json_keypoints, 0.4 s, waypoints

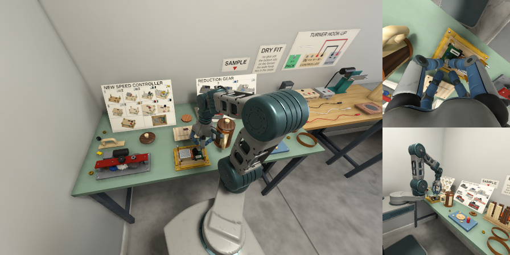R 428 -86 110, 1 4 -100, 40 91 5, 24, tips 0 -21 157, 21 0 157, 0 21 158, -22 0 158. Base. Camera 16 134 699, 65 -26 -71, -37 -93 0
{"arm": {"points": [426.4, -91.4, 229.9, 418.9, -106.0, 109.0, 436.5, -66.1, 111.0], "thumb": [0.0, -21.4, 157.0], "index": [21.3, 0.0, 157.3], "middle": [0.0, 21.3, 157.8], "ring": [-22.0, 0.0, 157.9]}, "base": [0.0, 0.0, 0.000]}

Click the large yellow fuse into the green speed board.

{"arm": {"points": [392.2, -114.8, 268.0, 381.2, -132.7, 147.8, 403.5, -95.1, 148.2], "index": [21.2, 0.0, 157.4], "middle": [0.0, 21.5, 157.5], "ring": [-20.9, 0.0, 157.7]}}
